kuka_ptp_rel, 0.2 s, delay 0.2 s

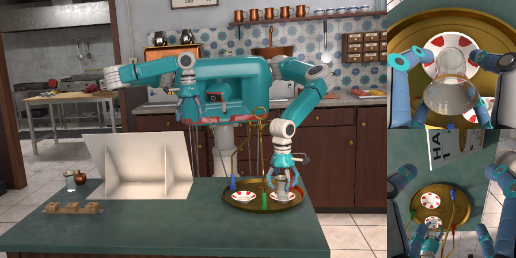R joints 81 53 -58 120 -80 99 139, 361 -161 319, -2 0 -100, -58 81 1, 104, tips 0 -59 123, 58 0 124, 0 59 123, -59 0 123. L joints 81 34 -102 76 -85 58 63, 507 159 63, 0 -1 -100, 99 11 0, 61, tips 0 37 123, 37 0 123, 0 -37 124, -37 0 123. Torso joints 487. Base. Camera 1762 -166 575, -98 1 -22, 2 100 -7

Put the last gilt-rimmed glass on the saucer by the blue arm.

R: PTP_REL {A1 -0.43, A2 1.14, A3 0.33, A4 0.56, A5 0.20, A6 0.00, A7 -0.61}
R: GRIP(101.3)
R: SET_thumb({thumb_x 0.0, thumb_y 5.5, thumb_z 0.0})
R: SET_index({index_x -3.7, index_y 0.0, index_z 0.0})
R: SET_middle({middle_x 0.0, middle_y -3.7, middle_z 0.0})
R: SET_ring({ring_x 3.7, ring_y 0.0, ring_z 0.0})
L: PTP_REL {A1 0.22, A2 0.22, A3 0.06, A4 0.30, A5 0.08, A6 0.16, A7 0.07}
L: GRIP(61.3)
L: SET_thumb({thumb_x 0.0, thumb_y 1.1, thumb_z -0.5})
